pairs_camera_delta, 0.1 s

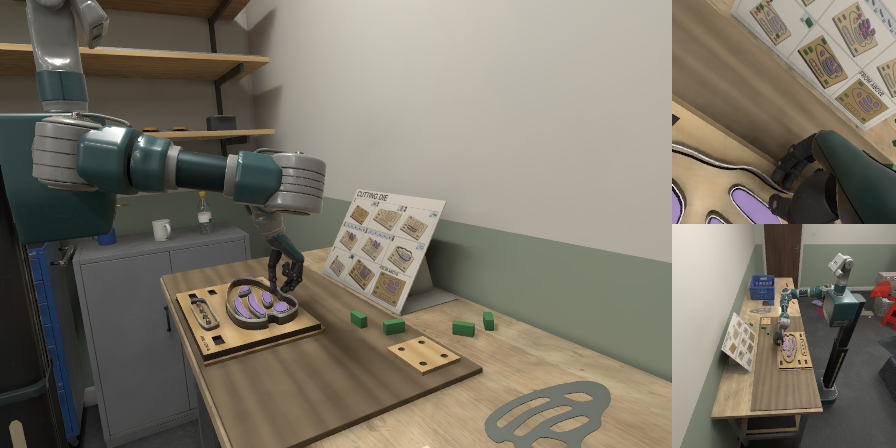R -143 158 1046, -25 97 -3, 87 23 43, 13, tips 15 33 125, 24 61 125, 7 61 125, -10 39 64, -21 39 56. Base. Camera 416, -5 -98 -19

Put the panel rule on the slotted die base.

position x=-29 y=-10 z=-2 rotation rx=+4.6 ry=+1.7 rz=-7.3 grip=+1 thumb thumb_x=+0 thumb_y=+0 thumb_z=-1 index index_x=+0 index_y=+0 index_z=+0 middle middle_x=+0 middle_y=+0 middle_z=+0 ring ring_x=+0 ring_y=+0 ring_z=+2 little little_x=+1 little_y=+0 little_z=+1 | base forward=+0 left=+0 turn_left=+0.0
